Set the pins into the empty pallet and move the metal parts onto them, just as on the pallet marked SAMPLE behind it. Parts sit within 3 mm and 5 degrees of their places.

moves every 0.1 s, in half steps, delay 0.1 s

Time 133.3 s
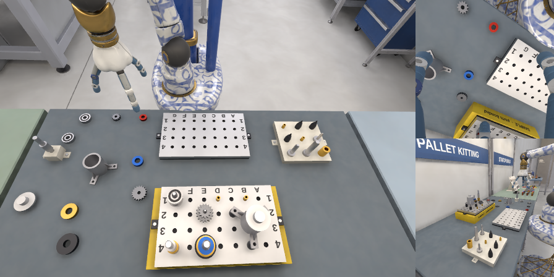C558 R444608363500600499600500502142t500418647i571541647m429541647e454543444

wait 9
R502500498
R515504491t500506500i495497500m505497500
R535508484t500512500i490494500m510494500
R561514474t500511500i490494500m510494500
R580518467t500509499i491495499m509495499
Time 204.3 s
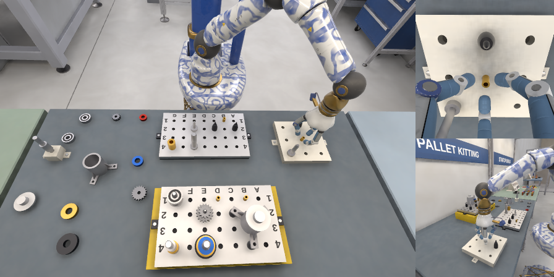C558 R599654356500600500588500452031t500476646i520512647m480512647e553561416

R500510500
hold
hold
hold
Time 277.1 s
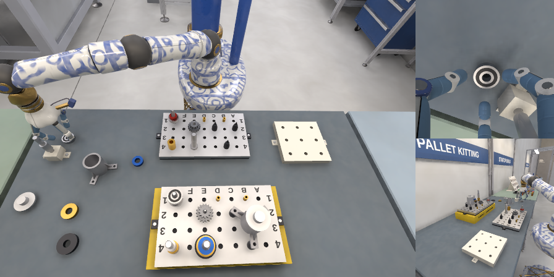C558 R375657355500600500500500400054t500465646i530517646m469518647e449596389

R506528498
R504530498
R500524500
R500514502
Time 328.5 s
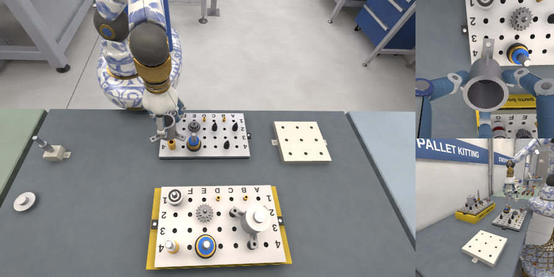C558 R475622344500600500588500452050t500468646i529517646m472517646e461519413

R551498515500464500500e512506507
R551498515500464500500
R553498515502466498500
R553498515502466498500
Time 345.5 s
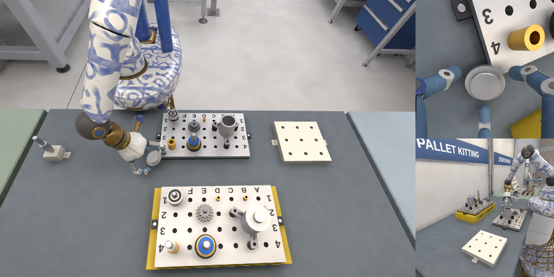C558 R458660333536593512568483429072t500456647i538522647m462521647e461540372

hold
hold
hold
Rt500506500i496497500m505498500
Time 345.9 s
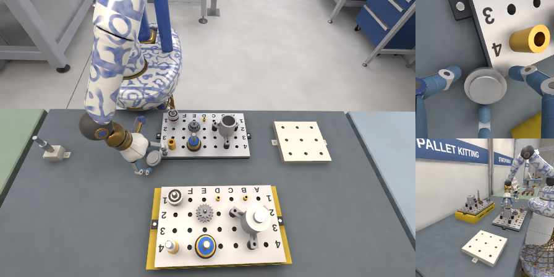C558 R458661333536593511568482429072t500456647i538522647m462521647e463541372

hold
Rt500506500i496497500
Rt500506500i495497500m504497500
Rt500506500i495497500m504497500
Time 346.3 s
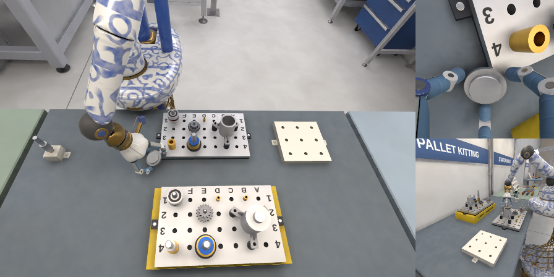C558 R458661333536593511568482429061t500462647i534520647m466520647e463541372

Rt500506500i495497500m504497500
Rt500502500i495497500m505498500
Rt500507497i491495497m508496497
Rt500514495i483491494m516491494
Rt500520493i477487490m523487490
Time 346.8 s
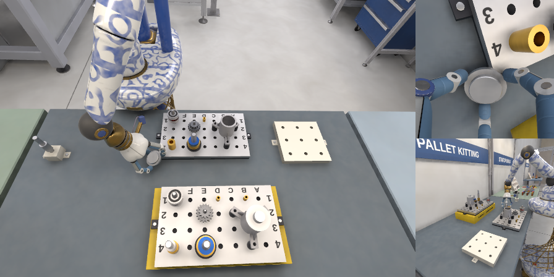C558 R458661333536593511568482429054t500466647i531517647m469518647e463541372

R498494500
R498484500t500518494
R500478500
R502476500
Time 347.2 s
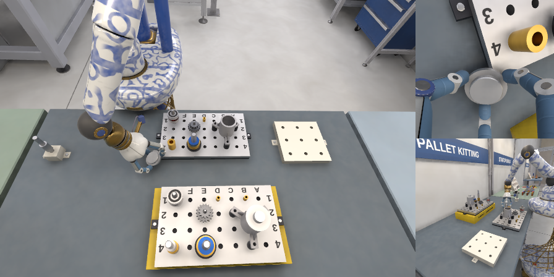C558 R458659333536593511568482429051t500468646i530517647m470517646e462540372

R500476500
R498476500
R500482500
hold
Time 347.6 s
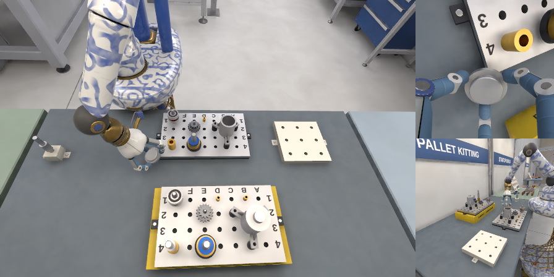C558 R458654333536593511568482429051t500468646i530517647m470517646e461537375

hold
R500498500
hold
R498498504502502492500
R497500510501506478500
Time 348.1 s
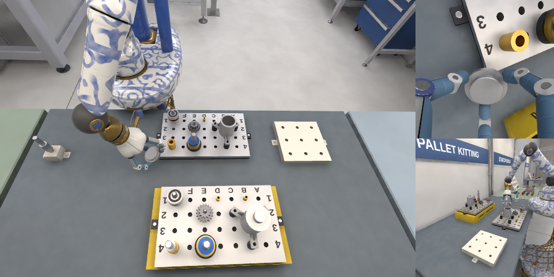C558 R458653333536593511568482429051t500468646i530517647m470517646e461536376

R493500512500510468500
R491500515500512464500e456510462
R493500514502512464500
R495500512504510464500
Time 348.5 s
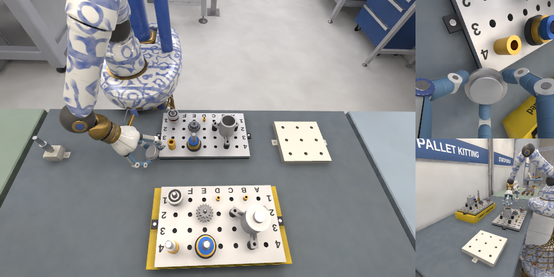C558 R458653336555583509558470425051t500468646i530517647m470517646e453537370

R495502510504510464500
R495504510504512464500
R495504512504510464500
R495504512506510464500
